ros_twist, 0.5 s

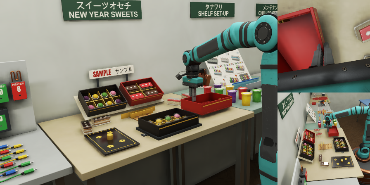R 628 65 898, 0 0 -100, 93 36 1, 5. Camera -618 602 1246, 96 -18 -22, -20 -98 -7

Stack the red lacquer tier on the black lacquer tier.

twist: {linear: {x: -0.104, y: 0.165, z: 0.115}, angular: {x: 0.00, y: 0.00, z: 0.00}}
gripper: {position: 0.000}
